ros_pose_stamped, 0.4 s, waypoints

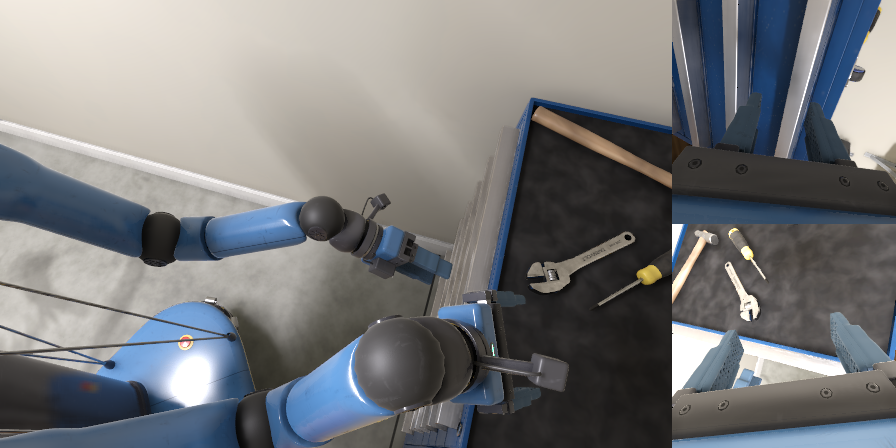R 702 -272 1141, 70 -6 -71, -28 -94 -20, 94. L 714 -98 924, 71 -58 -41, 32 -26 91, 48. Camera 493 -302 1700, 11 42 -90, 94 -35 -5
right_pose: {position: {x: 0.7015, y: -0.2720, z: 1.1408}, orientation: {x: -0.908, y: 0.173, z: -0.380, w: 0.039}}
right_gripper: {position: 0.0940}
left_pose: {position: {x: 0.7136, y: -0.0979, z: 0.9243}, orientation: {x: 0.758, y: 0.360, z: 0.234, w: 0.490}}
left_gripper: {position: 0.0476}

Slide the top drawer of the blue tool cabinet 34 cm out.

right_pose: {position: {x: 0.7018, y: -0.2720, z: 1.1403}, orientation: {x: -0.908, y: 0.173, z: -0.380, w: 0.039}}
left_pose: {position: {x: 0.7660, y: -0.1391, z: 0.9154}, orientation: {x: 0.658, y: 0.316, z: 0.295, w: 0.616}}
